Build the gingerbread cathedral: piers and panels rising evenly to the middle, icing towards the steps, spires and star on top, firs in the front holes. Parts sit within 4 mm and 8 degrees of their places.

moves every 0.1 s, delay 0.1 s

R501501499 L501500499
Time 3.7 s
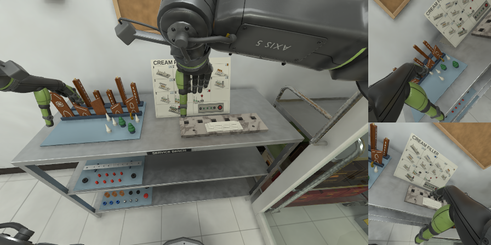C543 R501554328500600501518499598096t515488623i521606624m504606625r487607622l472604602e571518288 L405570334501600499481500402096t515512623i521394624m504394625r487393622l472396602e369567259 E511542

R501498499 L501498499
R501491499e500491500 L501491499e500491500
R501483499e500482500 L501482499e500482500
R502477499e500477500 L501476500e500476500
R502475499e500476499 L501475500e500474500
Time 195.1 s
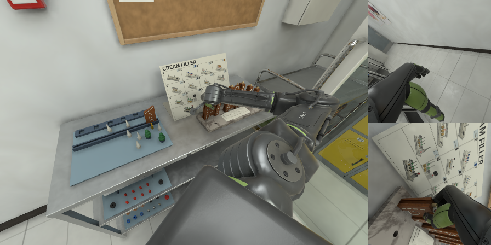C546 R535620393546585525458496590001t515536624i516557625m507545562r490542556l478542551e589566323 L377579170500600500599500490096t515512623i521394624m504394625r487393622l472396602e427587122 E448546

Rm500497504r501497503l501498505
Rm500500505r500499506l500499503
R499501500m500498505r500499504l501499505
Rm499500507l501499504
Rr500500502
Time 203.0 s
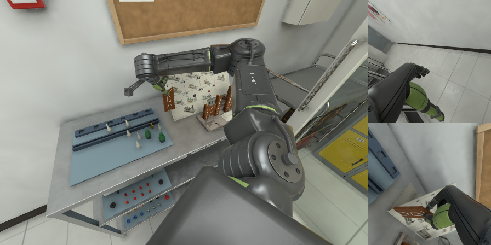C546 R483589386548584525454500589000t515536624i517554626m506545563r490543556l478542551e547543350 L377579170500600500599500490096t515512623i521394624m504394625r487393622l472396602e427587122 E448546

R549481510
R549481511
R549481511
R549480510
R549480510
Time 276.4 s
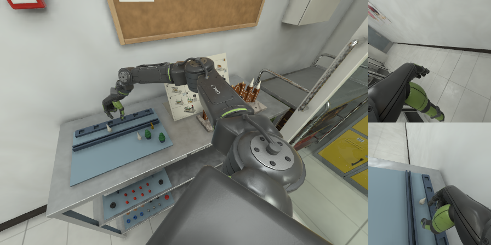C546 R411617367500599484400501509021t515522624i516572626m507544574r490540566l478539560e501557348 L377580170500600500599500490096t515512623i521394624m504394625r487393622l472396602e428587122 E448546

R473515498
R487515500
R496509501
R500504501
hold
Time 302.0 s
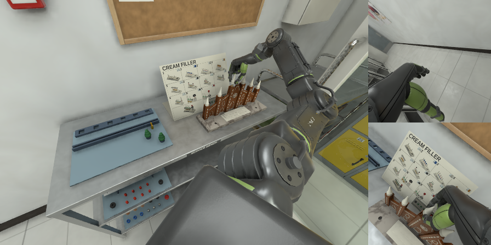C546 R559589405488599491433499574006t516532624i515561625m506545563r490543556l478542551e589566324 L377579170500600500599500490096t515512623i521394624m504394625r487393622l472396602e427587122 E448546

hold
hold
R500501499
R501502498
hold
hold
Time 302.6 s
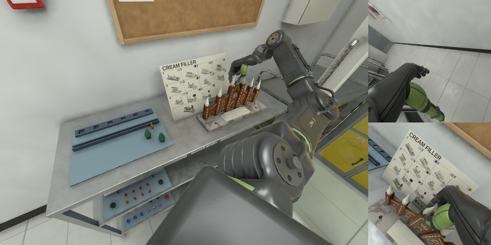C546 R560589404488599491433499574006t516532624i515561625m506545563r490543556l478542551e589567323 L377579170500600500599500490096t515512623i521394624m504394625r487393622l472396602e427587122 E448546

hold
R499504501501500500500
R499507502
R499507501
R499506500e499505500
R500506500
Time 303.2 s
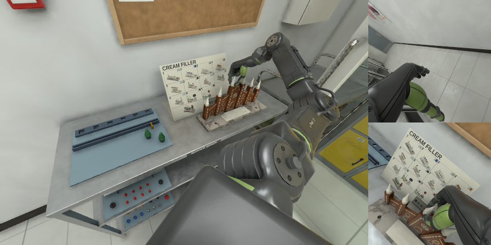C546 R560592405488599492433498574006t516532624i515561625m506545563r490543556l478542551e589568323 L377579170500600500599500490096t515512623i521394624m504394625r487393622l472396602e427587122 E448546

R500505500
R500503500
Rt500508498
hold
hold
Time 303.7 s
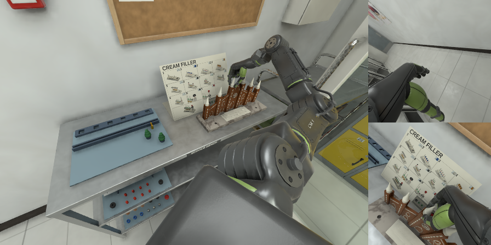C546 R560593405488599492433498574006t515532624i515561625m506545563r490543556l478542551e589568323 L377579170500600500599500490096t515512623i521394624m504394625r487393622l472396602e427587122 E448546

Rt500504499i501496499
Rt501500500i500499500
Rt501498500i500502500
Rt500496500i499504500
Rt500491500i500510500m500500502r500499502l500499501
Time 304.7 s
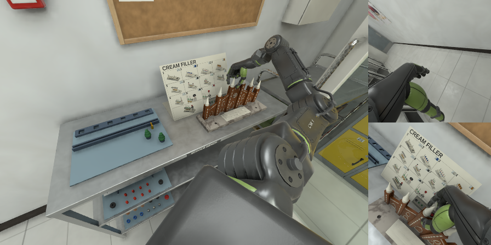C546 R560593405488599492433498574021t515522624i515572626m506544570r490541561l478540556e589568323 L377579170500600500599500490096t515512623i521394624m504394625r487393622l472396602e427587122 E448546

Rm500500502r500500502l500500502
Rm500500502r500500502
Rr500500502
Rr500500502
Rr500500502
R499497499
R498489499r500499501
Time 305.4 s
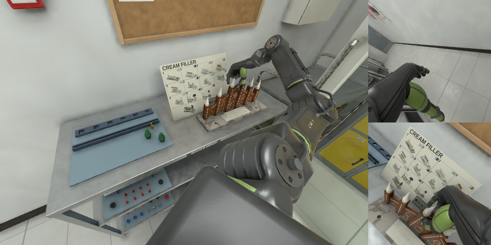C546 R560592405488599492433498574021t515522624i515572626m507544574r490541565l478539559e589568323 L377579170500600500599500490096t515512623i521394624m504394625r487393622l472396602e427587122 E448546

R492485496500499500500
R483489489500498500500
R473496482500495500500
R464505476500492500500
R460511474501488499500
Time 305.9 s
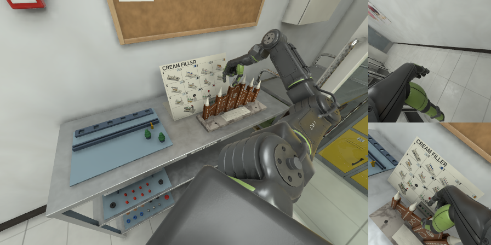C546 R549588398489599491428498569021t515522624i515572626m507544574r490540566l478539559e591569321 L377579170500600500599500490096t515512623i521394624m504394625r487393622l472396602e427587122 E448546

R460512474501485499500e501507496
R460512475501483499500e499506499
R461512477501482499500e497503503
R461512478501482499500
R460511480502483499500
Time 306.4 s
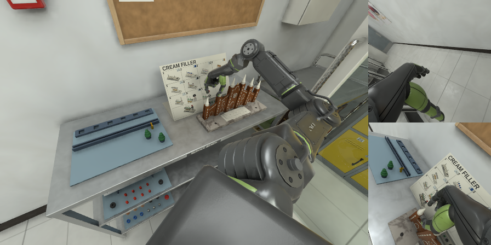C546 R528594384494599491410499543021t515522624i515572626m507544574r490540566l478539559e590571321 L377579170500600500599500490096t515512623i521394624m504394625r487393622l472396602e427587122 E448546

R459512482502482499500
R458511484501482500500
R458511486501483500500
R458512488502483500500
R457512490502482500500
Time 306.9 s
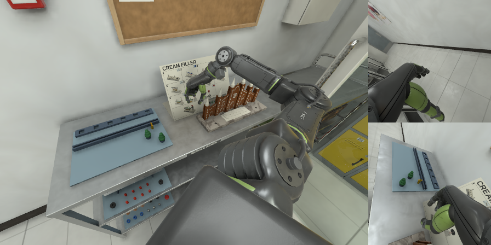C546 R505600376499600493401499511021t515522624i515572626m507544574r490540566l478539559e584564330 L377579170500600500599500490096t515512623i521394624m504394625r487393622l472396602e427587122 E448546

R456512492502482500500
R456512494502483500500
R456512496502483500500
R456512497503483500500
R455513498503482501500
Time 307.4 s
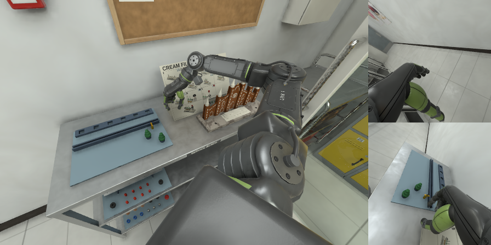C546 R481606373501600497403501477021t515522624i515572626m507544574r490540566l478539559e566552344 L377579170500600500599500490096t515512623i521394624m504394625r487393622l472396602e427587122 E448546

R456516498502483501500
R456520498502485501500
R460525498502488501500
R467529498501491500500
R479528499501495500500
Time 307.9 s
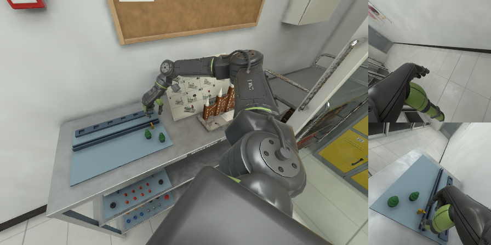C546 R459618372501600500412501452021t515522624i515572626m507544574r490540566l478539559e541550352 L377579170500600500599500490096t515512623i521394624m504394625r487393622l472396602e428587122 E448546

R490523500
R497515501
R500506500500500501500e498499500
hold
R500500500
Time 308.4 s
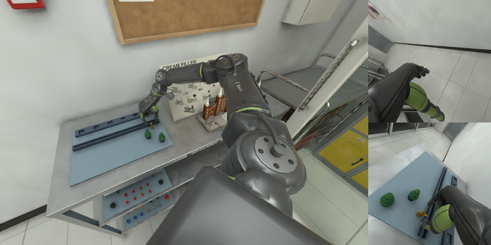C546 R456625372500600501413501451021t515522624i515572626m507544574r490540566l478539559e536552353 L377580170500600500599500490096t515512623i521394624m504394625r487393622l472396602e427587122 E448546

hold
R500504499t500505500i500494500
R500509498500499500500
R500513498t500505500i500494500
R500515500t500502500i500498500
R500515500500499500500t500504499i500494498m500500499l501500500
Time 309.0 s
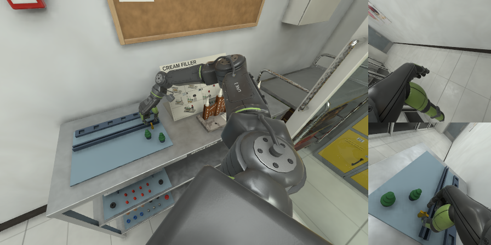C546 R456628371500600500413501450012t516527624i515566626m507544574r490540566l478539559e535554353 L377580170500600500599500490096t515512623i521394624m504394625r487393622l472396602e428587122 E448546

R500512500t500502500i500498500m499500500
R501508500t500505499i501494499m500500499r500500499
Rt501510497i502489497m500500497r500500497l500500498
Rt499500500i499502500m500500501r500500501l500500501
Rt499496501r500500501
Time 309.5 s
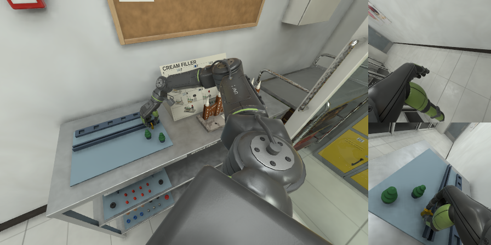C546 R456633371500600501414501449000t516535622i517556623m506544572r490540564l479539558e534556353 L377580170500600500599500490096t515512623i521394624m504394625r487393622l472396602e428587122 E448546

Rm500500502
hold
hold
R501501499
hold
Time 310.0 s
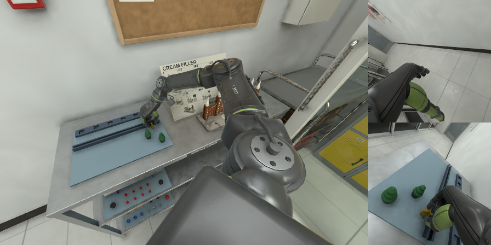C546 R456633371500600500414501449009t515530624i515563625m506544574r490540566l479539560e534556353 L377580170500600500599500490096t515512623i521394624m504394625r487393622l472396602e428587122 E448546

hold
hold
Rt500504500i500496500
hold
Rt500504500i500496500
Rt500504500i500496500
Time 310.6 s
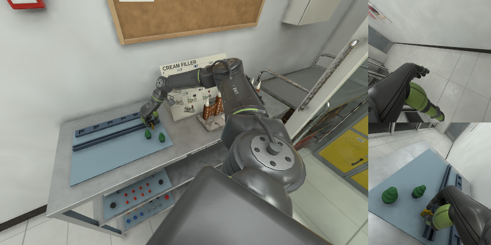C546 R456633371500600501414501449003t515533624i516560625m506544574r490540566l479539560e534556353 L377580170500600500599500490096t515512623i521394624m504394625r487393622l472396602e428587122 E448546

Ri500496500
Rt500504500i501495500
Rt500504500i501495500
Rt500504500i501495500
Rt500502499i500497499l500500499
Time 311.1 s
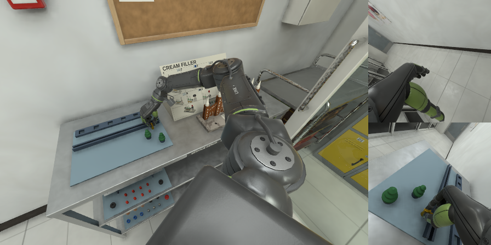C546 R456633371500600501414501449000t515537625i516555626m506544574r490540566l479539560e534556353 L377580170500600500599500490096t515512623i521394624m504394625r487393622l472396602e428587122 E448546

R501501500t501506498i501493497m500500497r500500497l500500497
hold
Rt501509498i501492498m500500497r500500497l501500497
Rm500500497r500500497l501501498
Rt501508498m500500497l501501498
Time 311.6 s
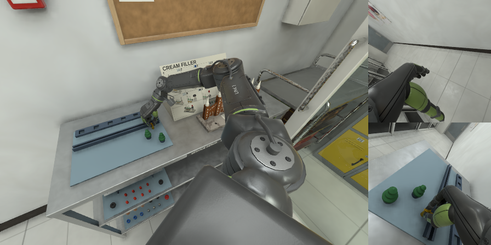C546 R456633371500600500414501449000t515538624i516554626m506544570r490540562l479540556e534556353 L377580170500600500599500490096t515512623i521394624m504394625r487393622l472396602e428587122 E448546

Rm500500497r500500497l500500498
R501496500
R501488500m500500497r500501498l500500498
R508478502500501500500
R520471506500503500500e524488496
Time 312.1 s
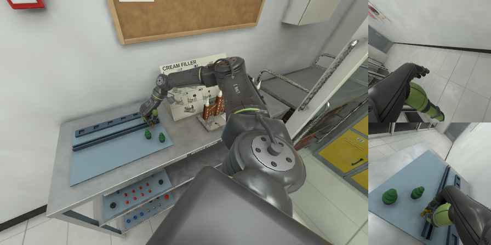C546 R457627372501600501413501450000t515538625i516554626m506544566r490540559l479540553e537554353 L377580170500600500599500490096t515512623i521394624m504394625r487393622l472396602e428587122 E448546

R532469511500506500500m500501498r500501499l500501499e534487493
R540472513500510500500e541492490
R542474514500514500500
R541477514500516500500i501492497r499501499
R539478513500517500500
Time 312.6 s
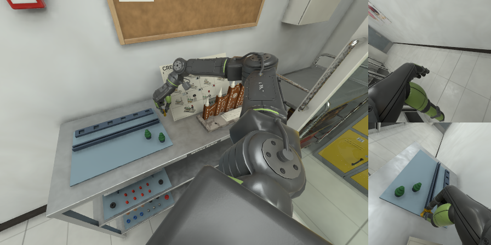C546 R477611379500600501405500469000t515538625i516554626m506545564r490542558l478541552e559551347 L377579170500600500599500490096t515512623i521394624m504394625r487393622l472396602e427587122 E448546

R538478512499518500500
R538478513499518500500
R538478513500518499500
R537478513500518499500
R537478513500519500500
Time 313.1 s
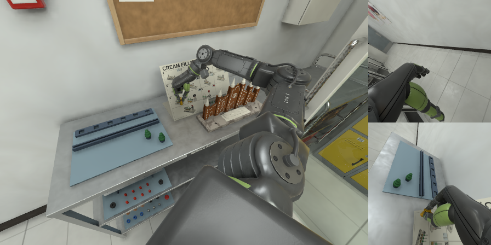C546 R498599386500600500400500503000t515538625i516554626m506545564r490542557l478541552e576557337 L377579170500600500599500490096t515512623i521394624m504394625r487393622l472396602e427587122 E448546

R537478512500518500500
R537478512500518500500
R537478513500518499500e510513489
R537479513500518499500e507511492
R537479513500518500500
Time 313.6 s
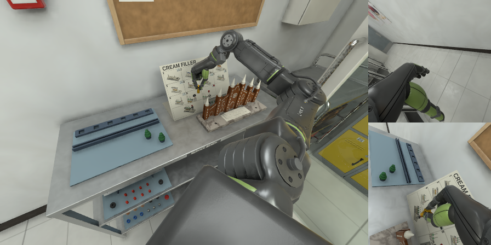C546 R519586393500600500407500538000t515538625i516554626m506545564r490542557l478541552e583564330 L377579170500600500599500490096t515512623i521394624m504394625r487393622l472396602e427587122 E448546

R537478513500518500500
R537478512500518499500
R537478513500518499500
R537478513500518499500
R537479513500518499500
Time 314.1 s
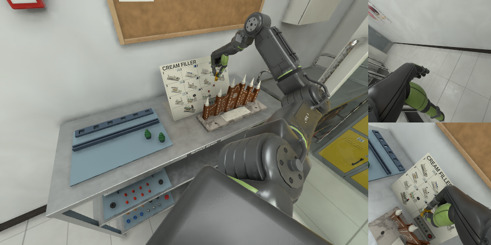C546 R540574400500600500426500567000t515538625i516554626m506545564r490542557l478541552e585564328 L377579170500600500599500490096t515512623i521394624m504394625r487393622l472396602e427587122 E448546

R538481513500518500500
R540483514500517500500
R538491514500514499500
R534501512500511499500e498501502
R528514510500508499500
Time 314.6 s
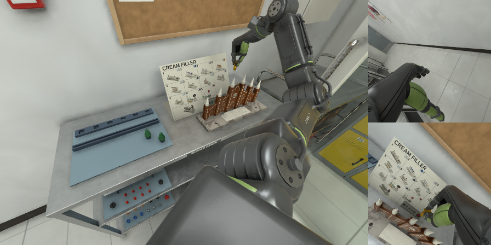C546 R561567407499600500449500586000t515538625i516554626m506545564r490542557l478541552e584563329 L377579170500600500599500490096t515512623i521394624m504394625r487393622l472396602e427587122 E448546

R521526507500506499500
R512530504501504499500
R505525502
R501516501
R499508500500500500500
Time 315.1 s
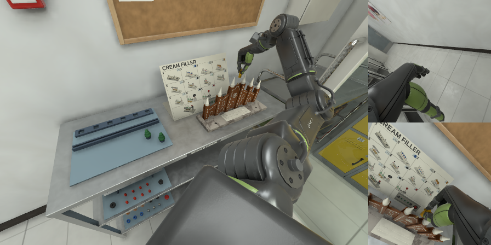C546 R567579410500600500454500589000t515538625i516554626m506545564r490542557l478541552e588567325 L377579170500600500599500490096t515512623i521394624m504394625r487393622l472396602e427587122 E448546

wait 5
R499500500
hold
hold
R499501500
hold
R499502500
R500506498501502501500
R501510497503504502500
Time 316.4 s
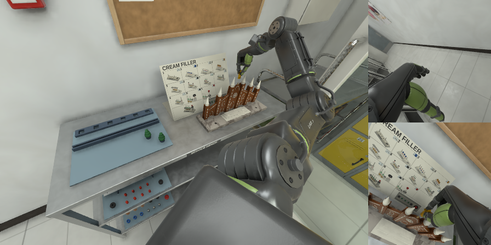C546 R567580410500600500454500589000t515538625i516554626m506545564r490542557l478541552e588567324 L377579170500600500599500490096t515512623i521394624m504394625r487393622l472396602e427587122 E448546

R501511497504504501500
R500510498503504501500
R499507499
hold
hold
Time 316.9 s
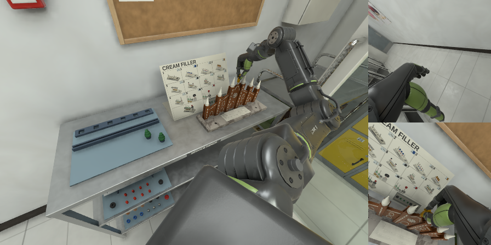C546 R567584409498600505460495592000t515538625i516554626m506545564r490542557l478541552e591571320 L377579170500600500599500490096t515512623i521394624m504394625r487393622l472396602e427587122 E448546

hold
R500501499e499504499
R501501498501500501500e499505500
hold
hold
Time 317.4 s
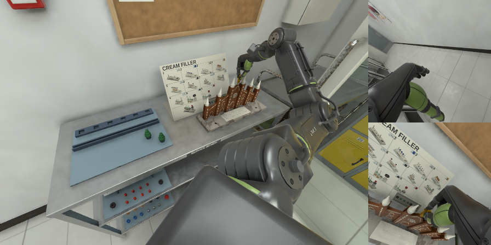C546 R567584408497600506460494592000t515538625i516554626m506545564r490542557l478541552e591572319 L377579170500600500599500490096t515512623i521394624m504394625r487393622l472396602e427587122 E448546

hold
R499502500499501499500
R499503500
R500505501
R501507503
R500507502
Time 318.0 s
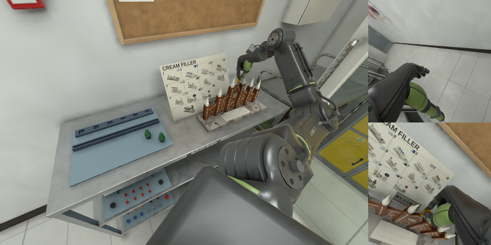C546 R568586409498600505461495592000t515538625i516554626m506545564r490542557l478541552e591572319 L377579170500600500599500490096t515512623i521394624m504394625r487393622l472396602e427587122 E448546

R499506500
R500506499
R500505500
R499503500
R499502500
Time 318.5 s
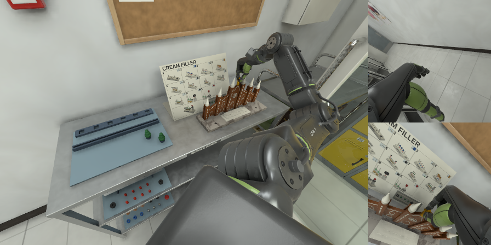C546 R568588409498600505461495592000t515538625i516554626m506545564r490542557l478541552e591573319 L377579170500600500599500490096t515512623i521394624m504394625r487393622l472396602e427587122 E448546

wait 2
Rt501504499i501496499
Rt500499500i500499500
Rt500498500i500502500
Rt500496500i499504500
Rt500491500i499510499m500500502r500500502l500500502
Rt500492500m500498504l500500503
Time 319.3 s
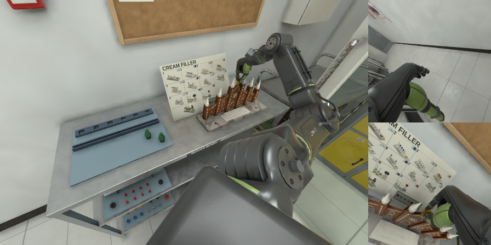C546 R568588409498600505461495592001t515535625i516557626m506545564r490542557l478541552e591573319 L377579170500600500599500490096t515512623i521394624m504394625r487393622l472396602e427587122 E448546

Rt500496500m500499503r500498506l501498505
Ri499502500m500498505r500499505l500499503
Rm500498504r500501503
Rt500501500i500499500m500499504r500500502l500500502
Rr500500502
